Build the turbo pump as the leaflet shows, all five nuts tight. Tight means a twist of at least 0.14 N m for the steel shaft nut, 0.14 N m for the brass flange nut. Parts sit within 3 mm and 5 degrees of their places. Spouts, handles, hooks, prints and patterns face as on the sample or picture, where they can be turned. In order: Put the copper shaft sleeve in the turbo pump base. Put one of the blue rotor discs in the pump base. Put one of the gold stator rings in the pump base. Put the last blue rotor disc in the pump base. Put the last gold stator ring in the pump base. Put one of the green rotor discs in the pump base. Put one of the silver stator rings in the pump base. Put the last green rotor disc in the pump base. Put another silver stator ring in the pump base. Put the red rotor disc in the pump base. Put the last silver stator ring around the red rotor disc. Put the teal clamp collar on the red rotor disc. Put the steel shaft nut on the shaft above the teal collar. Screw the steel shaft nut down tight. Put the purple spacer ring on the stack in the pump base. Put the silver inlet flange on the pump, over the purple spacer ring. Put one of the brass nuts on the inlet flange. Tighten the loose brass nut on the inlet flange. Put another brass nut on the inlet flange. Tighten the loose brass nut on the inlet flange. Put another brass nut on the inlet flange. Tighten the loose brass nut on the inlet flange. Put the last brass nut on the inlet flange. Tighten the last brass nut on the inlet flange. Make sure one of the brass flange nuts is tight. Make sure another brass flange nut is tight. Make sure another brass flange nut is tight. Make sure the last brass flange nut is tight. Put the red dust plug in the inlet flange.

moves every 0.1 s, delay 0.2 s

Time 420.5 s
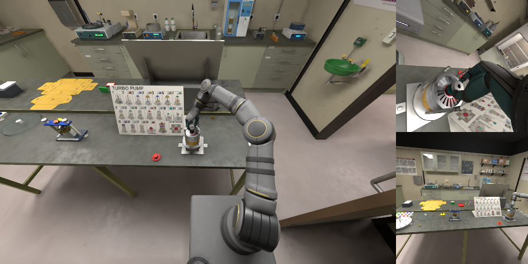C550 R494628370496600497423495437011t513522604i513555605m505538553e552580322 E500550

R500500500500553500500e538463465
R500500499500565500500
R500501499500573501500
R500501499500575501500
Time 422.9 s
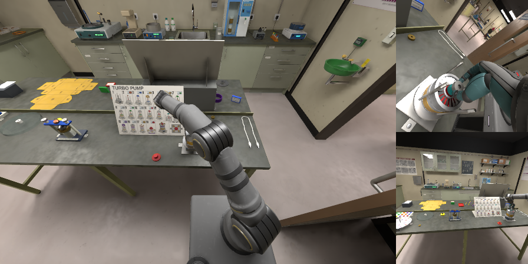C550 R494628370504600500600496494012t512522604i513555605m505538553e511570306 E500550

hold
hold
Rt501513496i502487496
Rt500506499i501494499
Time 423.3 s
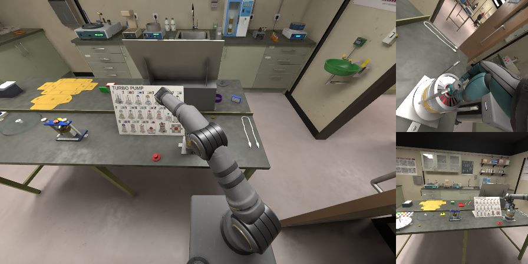C550 R494627370505600499598495480011t514523604i513556605m505538553e510574309 E500550

Rt500499500i500501500
Rt500499500
Rt500498500i500502500
Rt500498500i500502500
R501500500t500497500i500503500
Rt500497500
Ri500502500m500499504
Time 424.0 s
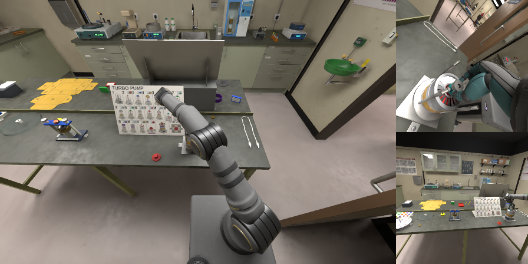C550 R494628370505600498598495480016t514520604i513559605m505538553e510574309 E500550

Rt499499500m500500505
Rt499499500i500501500m500500505
Rm500500505
R501500500500499500500m500500504
R501500500500496500500m500500503
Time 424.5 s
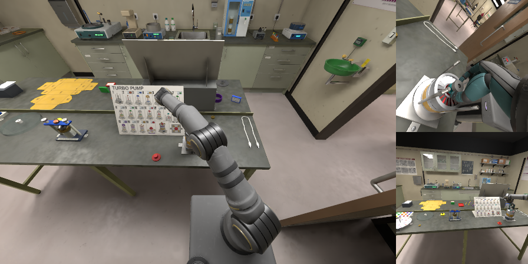C550 R494628370505600498598494480019t513517604i513561605m505537558e510574309 E500550

R501499500500493500500
R501499500500483500500
R501499500500471501500m500500501
R501499500500455501500
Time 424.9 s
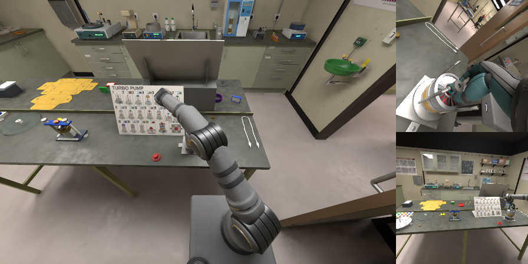C550 R494628370505600499598494483020t513517604i513562605m505537562e510574308 E500550

R501499499500442501500
R501499499500433500500
R501499499500430500500
R502500499500429500500
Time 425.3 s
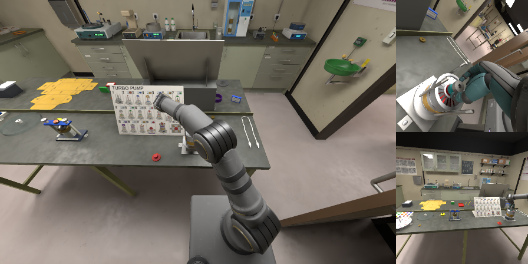C550 R494628370505600501597495526020t513517604i513562605m505537562e514563300 E500550

R501500499500429500500
R502500499500433501500
R501500498500439501500
R501500499500445501500
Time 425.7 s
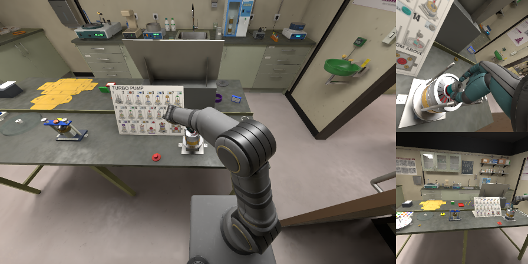C550 R494628370503600504548495587020t513517604i513562605m505537562e526550287 E500550

R501500500500452501500
R501500502501458501500
R501499503501462501500
R502500502501462500500
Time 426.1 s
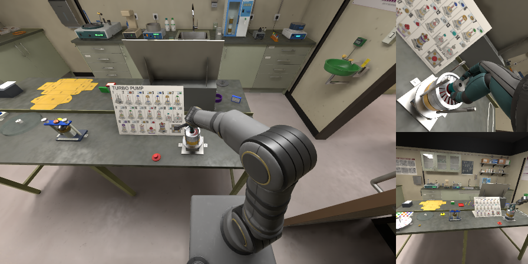C550 R494628369500600504484496599020t513517604i513562605m505537562e535547280 E500550

R501500502500457500500e532507523
R501499502500451501500
R500497502500444502500
R500496502500437502500
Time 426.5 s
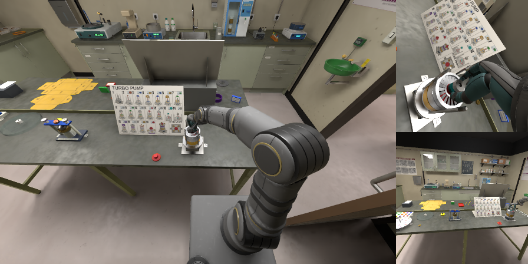C550 R494628369499600504444496582020t513517604i513562605m505537562e541547284 E500550

R501497501500432502500
R502499501500429501500
R502501501500428501500
R502501501500428500500
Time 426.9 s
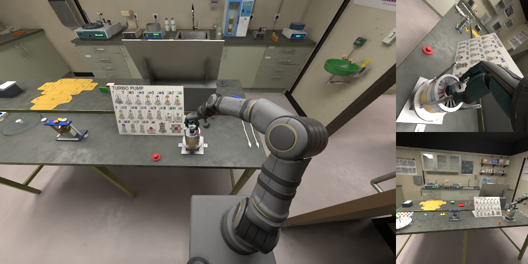C550 R494627370496600502404495529020t513517604i513562605m505537562e554555298 E500550

R502502501500432500500
R502502500500440499500
R501502499499454499500
R500500499499472499500
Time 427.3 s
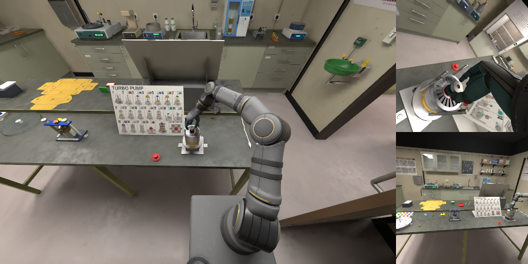C550 R494627370495600498413495450020t513517604i513562605m505537562e553573317 E500550

hold
hold
hold
R501500500
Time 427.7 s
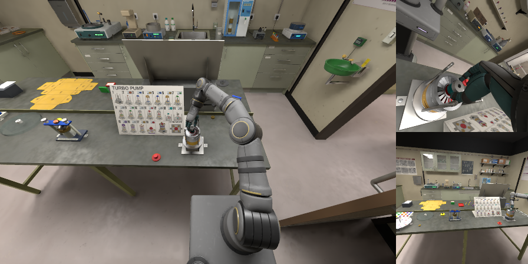C550 R494628370496600496441494420020t513517604i513562605m505537562e542583324 E500550

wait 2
R501499500500501500500t500505500i500495500
R501499500500503500500t500504500i500496500
R501499500501505500500t500501500i500499500
R501499499500509500500t500501500i500498500
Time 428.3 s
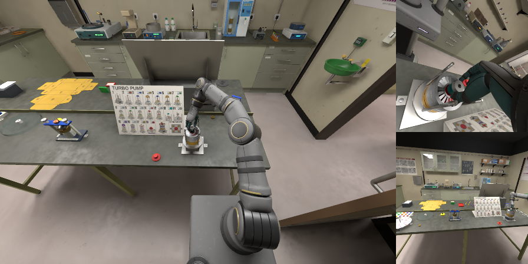C550 R494628370497600496441494420017t513519604i513560605m505537562e542583324 E500550

R501499500500520500500t500507498i501492498m500500499
R501499499500533500500t501513497i502486497m500500497
R501499500500549500500t501514496i502486496
R501499499500561500500t501513497m500500497
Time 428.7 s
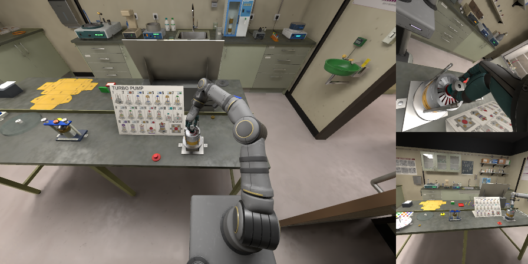C550 R494628370496600496430495429013t513521604i513556605m505537562e545581322 E500550

R501499499500569500500t502514497i501487496m500500497
R501499499500572500500
R501499499500572500500t502513497i501488497m500500497
R501500499501571500500t503510498i501491498
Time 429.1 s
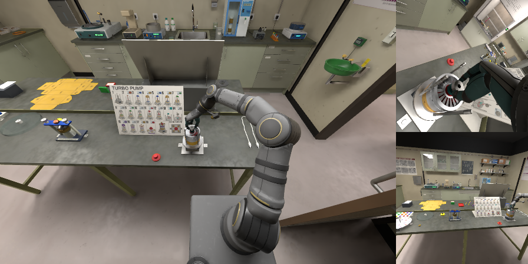C550 R494628370495600499401495488011t512522604i514555605m506537558e556566311 E500550

R501500499501564500500t502507498i500494498m500500498
R501500499501556500500t503505499i500496499m500500498
R501500500500549500500t502502499i500497499
R501499500500544500500t502501500m500500501
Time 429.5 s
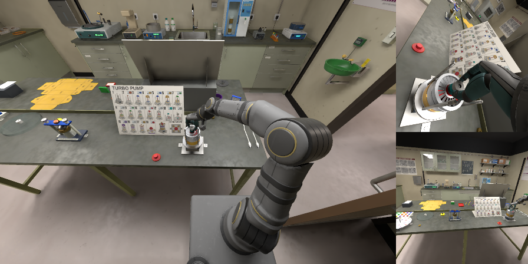C550 R494628370497600503421496562011t512523604i513557605m506537555e550551292 E500550

R500499500501541500500t501504499i501492498
R500499500501538500500t501508498i501489497m500500501
R499499500501539500500t501512497i502485496m500500499e476500491
R500499500500546499500i502485496m500500498
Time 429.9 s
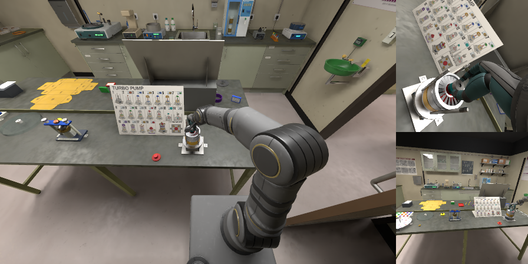C550 R494628369498600504461496592012t513523604i513557605m506537556e539547282 E500550

R500498501501554499500t502511497
R500498502501563498500m500501498e465511514
R501498502502568498500t502509498i502486497
R500498501501571498500t501508498i502489497
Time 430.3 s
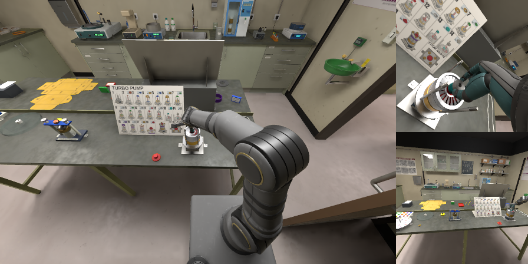C550 R494628369500600503513497599010t513524604i512557605m506537554e531547281 E500550

R500499501501572498500t500507499i501492498
R500499500500572499500t500505499i501495499
R500499500500571499500t500504499i500497499m500500501
R500499500500565499500t501503499i500498499m500499502
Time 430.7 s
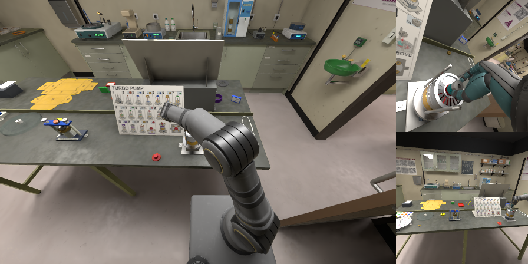C550 R494628370504600503581495559012t513522604i513555605m506538553e518554289 E500550

R501499500500556499500t501502500m500499503
R501499499500538500500m500499503
R501499499500520500500t502506499i501493499
Rt502510498i501490498
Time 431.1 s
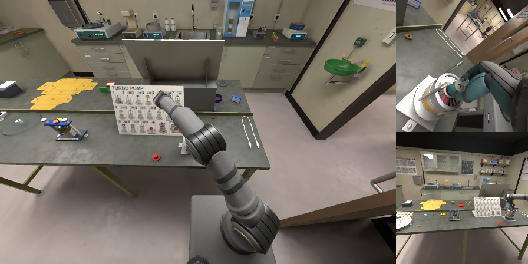C550 R494628370505600499599495491013t512521604i513557605m506537555e508570303 E500550

Rt502510497m500501498
R501499500t501508498i501491498m500500498
Rt501505499i501494499m500500498
Rt500504499i501495499
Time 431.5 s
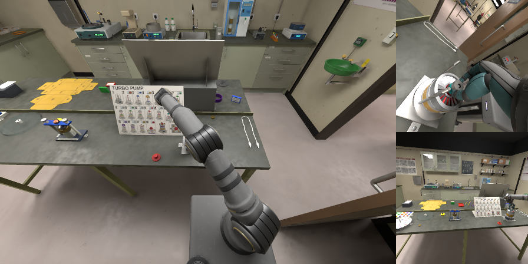C550 R494628370505600499598495480011t513523604i513556605m506537555e507575306 E500550

Rt500503499i501496499m500500501
Rt500502500i500497500m500500502
R502499501t500502500m500500503
Rt500502500i500498500m500500503
Rt500501500m500500503
R501499500m500500503
hold
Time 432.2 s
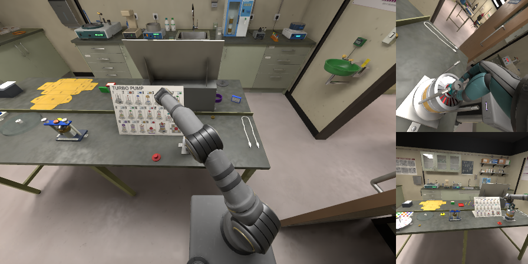C550 R494628370505600499598495480013t513521605i513557606m506537557e507575306 E500550

hold
Rt500501500i500499500
R501500500500498500500t500501500i500499500m500500499
R501500500500496500500t500499500i500501500
R501500500500491500500t500498500i500502500
R501499500500480500500t500497500i500503500
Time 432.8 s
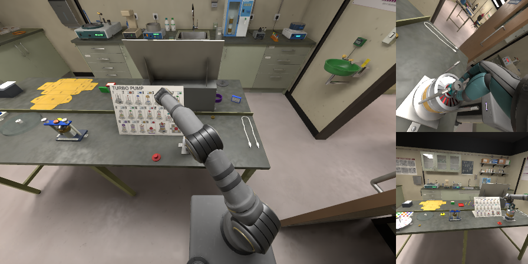C550 R494628370505600499598495481014t513521605i513557606m506537559e507575306 E500550

R501499500500466500500t500497500i500503500
R501499500500450500500t500497500i500504500m500500502
R502499499500439500500m500500503
R502499499500432500500t500499500
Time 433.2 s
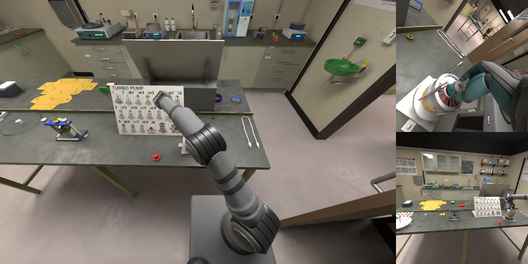C550 R494628370506600500600494506018t513518605i513560606m506537559e507569302 E500550

R501499499500429500500i500500499
R501500499499428500500
R501501499499429500500m499500501
R501501498499435501500
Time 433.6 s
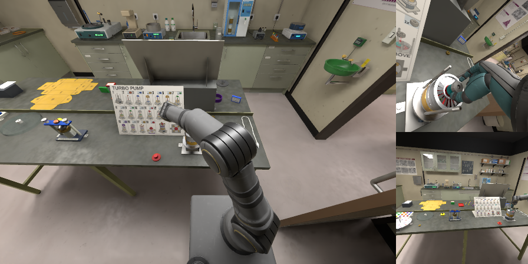C550 R494628370504600504568494573020t513516605i513562605m506537562e517554289 E500550

R501501498500440501500
R501500500500447501500
R501499501501454501500
R501499502501460501500
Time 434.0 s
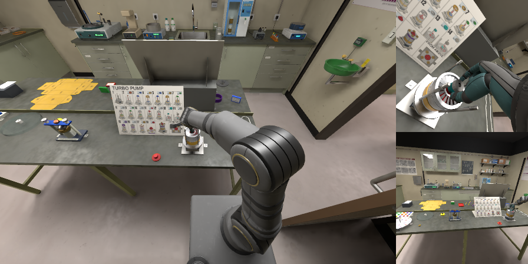C550 R494628369501600504500496600020t513516605i513562605m505537562e530547281 E500550

R502499502501463501500
R502500502500462500500e523504516
R501500502500457500500
R500498502500453501500
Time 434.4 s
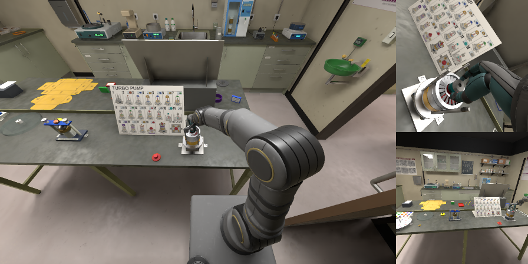C550 R495628369499600504455495589020t513516605i513562605m505537562e536546281 E500550

R500498502500446502500
R500498502500438502500
R501499502500432501500
R502499501500429501500
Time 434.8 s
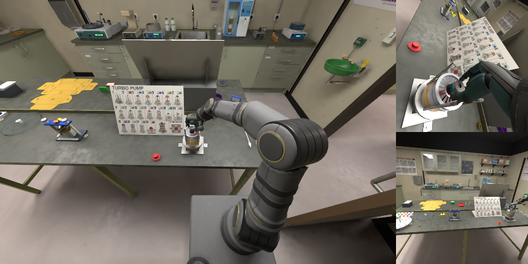C550 R494628370497600503416496554020t513516605i513562605m505537562e545549289 E500550

R502500501500428501500
R502501501500429500500
R502502500500433500500
R501501500500441499500
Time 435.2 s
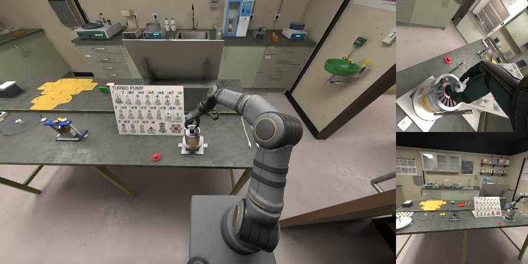C550 R494627370495600500403495476020t513516605i513562605m505537562e551561307 E500550

R501501499499456499500
R501500499499474499500
hold
hold
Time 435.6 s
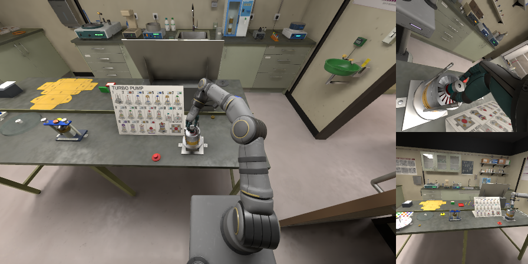C550 R494628370496600496437495423020t513516605i513562605m505537562e542578321 E500550

hold
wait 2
R500499500500501500500t500504499i500498500
R500499500500502500500t500505499i500496500
R500499500500505500500t500505500
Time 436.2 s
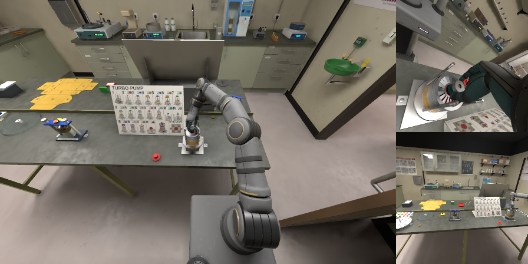C550 R494628370497600496441495420020t513516605i513562605m505537562e540581323 E500550

R501500500500509500500t500501500i500498500
R501499500500520500500t500503500i500497500m500500499
R501499500500533500500t501508498i501492498m500500498
R501499500501549500500t501513497i501487497m500500497
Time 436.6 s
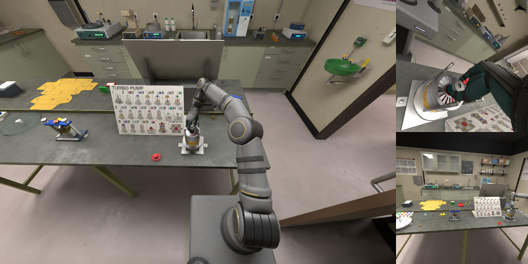C550 R494628370497600496436495424015t513520604i513559605m505537562e541580322 E500550

R501499499501561500500
R501499499500569500500t501514497i501487497m501500497
R501499499500572501500t502515496
R501499499500572501500m500500497
